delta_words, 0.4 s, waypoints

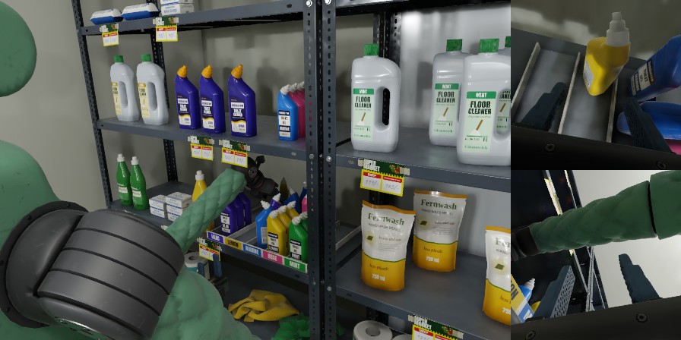R -181 644 1161, 0 -100 0, -64 0 -77, 55. L 34 542 1427, 45 71 54, 77 0 -64, 72. Base. Camera 642, -2 29 96, 100 6 0

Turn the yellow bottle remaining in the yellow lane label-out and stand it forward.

R right 0 L right 12 away 10 ccw 1 close 9 B500500500
